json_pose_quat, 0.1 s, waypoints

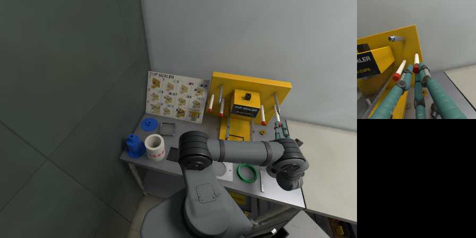R 191 -608 194, 69 -72 0, -62 -60 50, 19. Base. Head -31 48. Camera 7 129 858, 57 -34 -75, -51 -86 0
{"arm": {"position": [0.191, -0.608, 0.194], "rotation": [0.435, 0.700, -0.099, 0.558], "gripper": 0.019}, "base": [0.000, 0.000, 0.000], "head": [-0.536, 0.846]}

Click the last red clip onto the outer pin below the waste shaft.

{"arm": {"position": [0.199, -0.615, 0.194], "rotation": [0.430, 0.703, -0.097, 0.559], "gripper": 0.000}}
